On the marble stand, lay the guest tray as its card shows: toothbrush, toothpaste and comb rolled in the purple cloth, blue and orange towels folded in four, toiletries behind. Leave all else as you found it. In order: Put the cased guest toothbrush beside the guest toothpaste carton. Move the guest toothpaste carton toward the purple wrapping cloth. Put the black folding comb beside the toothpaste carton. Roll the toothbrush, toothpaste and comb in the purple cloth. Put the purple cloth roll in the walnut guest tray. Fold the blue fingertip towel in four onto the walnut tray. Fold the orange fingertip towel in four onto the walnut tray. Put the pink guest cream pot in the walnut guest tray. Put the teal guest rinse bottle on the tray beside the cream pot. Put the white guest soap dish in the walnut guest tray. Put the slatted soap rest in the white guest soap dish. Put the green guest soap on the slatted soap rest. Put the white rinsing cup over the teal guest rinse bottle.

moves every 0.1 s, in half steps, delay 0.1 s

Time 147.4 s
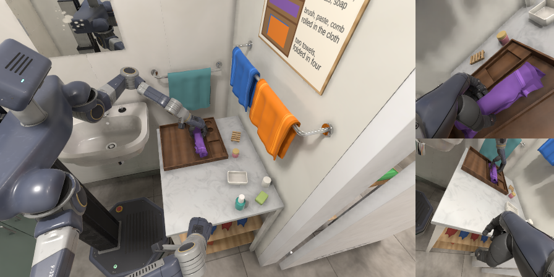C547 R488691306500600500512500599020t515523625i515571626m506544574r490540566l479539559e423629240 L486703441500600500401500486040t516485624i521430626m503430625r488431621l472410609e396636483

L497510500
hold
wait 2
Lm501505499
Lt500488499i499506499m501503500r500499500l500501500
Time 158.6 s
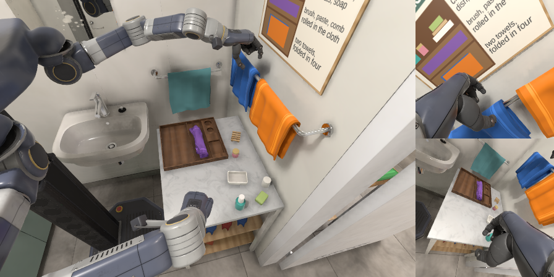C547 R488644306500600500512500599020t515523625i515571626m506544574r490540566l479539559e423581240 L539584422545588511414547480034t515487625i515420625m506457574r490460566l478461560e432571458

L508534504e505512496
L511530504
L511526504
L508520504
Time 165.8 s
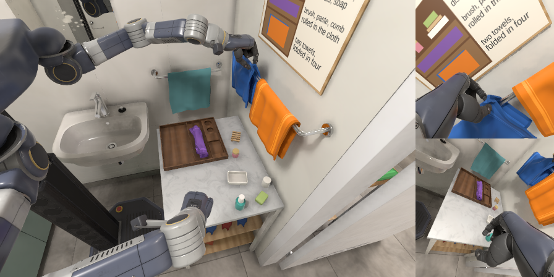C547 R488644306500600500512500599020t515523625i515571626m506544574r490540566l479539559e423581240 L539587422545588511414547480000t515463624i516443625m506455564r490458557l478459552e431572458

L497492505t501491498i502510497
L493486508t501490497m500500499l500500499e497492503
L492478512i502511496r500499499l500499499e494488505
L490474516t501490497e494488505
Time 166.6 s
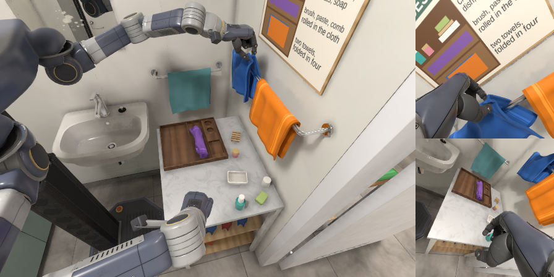C547 R488643306500600500512500599020t515523625i515571626m506544574r490540566l479539559e423581240 L537578426545588511414547480000t515463624i516444625m507455563r490457556l478458551e429567460

L488466520
L488466520
L487466518
L487466518
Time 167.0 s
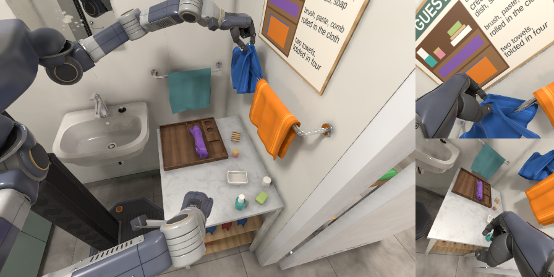C547 R488643306500600500512500599020t515523625i515571626m506544574r490540566l479539559e423581240 L535571430545588511414547480000t515463624i516444625m507455563r490457556l478458551e427564462

L486466521
L486464521e493484503
L485464520e490480503
L487466518e491484502
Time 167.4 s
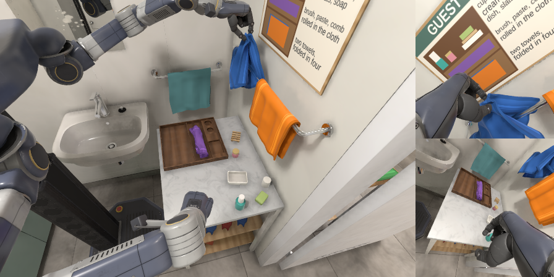C547 R488643306500600500512500599020t515523625i515571626m506544574r490540566l479539559e423581240 L533564434545588511414547480000t515463624i516444625m507455563r490457556l478458551e424561463

L485466517e500500500
L485466517e506508498
L487466516e505504496
L487466513e508504494
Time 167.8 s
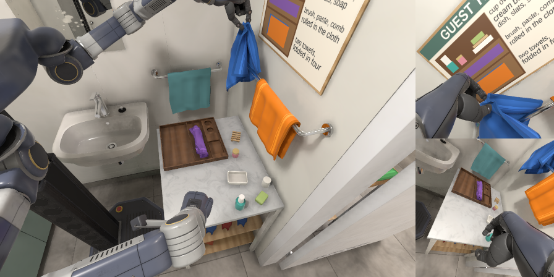C547 R488644306500600500512500599020t515523625i515571626m506544574r490540566l479539559e423581240 L531557438545588511414547480000t515463624i516444625m507455563r490457556l478458551e424560463

L485464510e509504492
L483466511
L482464509e501496494
L481464508e508502491
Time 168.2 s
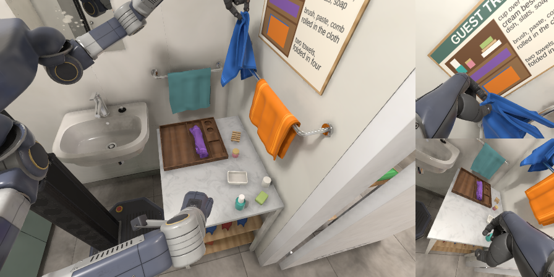C547 R488644306500600500512500599020t515523625i515571626m506544574r490540566l479539559e423581240 L528549440545588511414547480000t515463624i516444625m507455563r490457556l478458551e425560462

L482464507e511504488
L481464505e511502488
L479464506e505496491
L478466505e505494491
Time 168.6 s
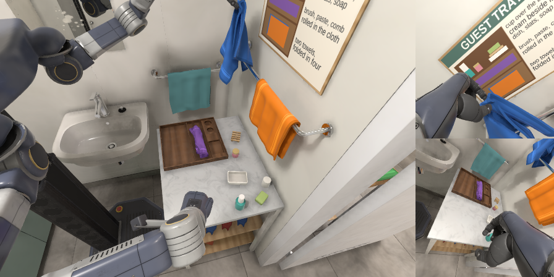C547 R488643306500600500512500599020t515523625i515571626m506544574r490540566l479539559e423581240 L524542441545588511414547480000t515463624i516444625m507455563r490457556l478458551e427560460

L478466502e508498488
L480470501e511500486
L484478503e510502487
L488484502e508502488
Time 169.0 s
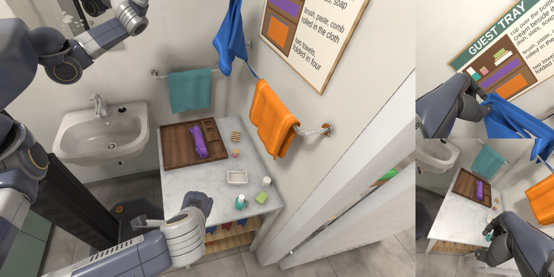C547 R488644306500600500512500599020t515523625i515571626m506544574r490540566l479539559e423581240 L521535442545588511414547480000t515463624i516444625m507455563r490457556l478458551e428559458

L493490501
hold
hold
hold
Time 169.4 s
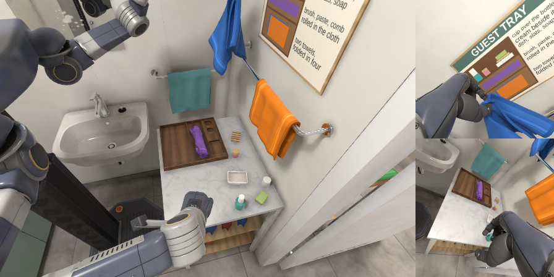C547 R488643306500600500512500599020t515523625i515571626m506544574r490540566l479539559e423581240 L520533442545588511414547480000t515463624i516444625m507455563r490457556l478458551e429559457

hold
hold
hold
hold
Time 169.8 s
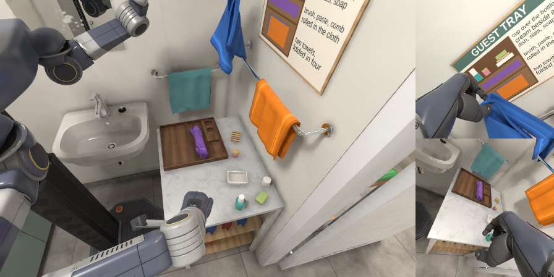C547 R488643306500600500512500599020t515523625i515571626m506544574r490540566l479539559e423581240 L520534442545588511414547480000t515463624i516444625m507455563r490457556l478458551e429559457

hold
hold
hold
hold
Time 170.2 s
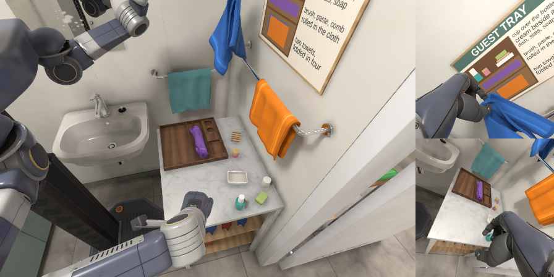C547 R488643306500600500512500599020t515523625i515571626m506544574r490540566l479539559e423581240 L520534442545588511414547480000t515463624i516444625m507455563r490457556l478458551e429559457

hold
Re506506501
Re501534502
Re498570504
